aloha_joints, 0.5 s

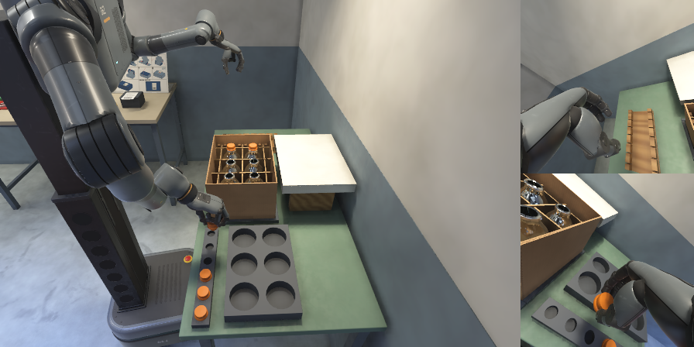R joints 29 63 -109 108 -27 -60 132, 317 -220 162, 0 0 -100, 99 -15 0, 28, tips 16 23 123, 25 67 125, 6 67 125, -13 41 58. L joints -11 50 0 129 23 -80 50, 478 401 452, 1 0 -100, -90 -43 -1, 44, tips 17 -16 124, 26 -77 124, 6 -77 125, -13 -40 66. Torso joints 912. Base. Camera 332 -850 832, 17 77 -61, 98 -21 1
[-0.197, 0.879, 0.007, 2.246, 0.400, -1.402, 0.880, 0.46, 0.017, -0.016, 0.124, 0.026, -0.077, 0.124, 0.006, -0.077, 0.125, -0.013, -0.040, 0.066, 0.505, 1.099, -1.896, 1.888, -0.466, -1.040, 2.306, 0.29, 0.016, 0.023, 0.123, 0.025, 0.067, 0.125, 0.006, 0.067, 0.125, -0.013, 0.041, 0.058, 0.912, 0.000, 0.000, 0.000]

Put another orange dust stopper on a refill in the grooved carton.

[-0.197, 0.878, 0.006, 2.243, 0.398, -1.398, 0.880, 0.47, 0.017, -0.016, 0.124, 0.027, -0.077, 0.124, 0.006, -0.078, 0.124, -0.013, -0.040, 0.066, 0.686, 0.985, -1.792, 2.099, -0.128, -1.271, 2.067, 0.13, 0.018, 0.040, 0.119, 0.024, 0.059, 0.123, 0.006, 0.058, 0.122, -0.013, 0.041, 0.058, 0.914, 0.000, 0.000, 0.000]
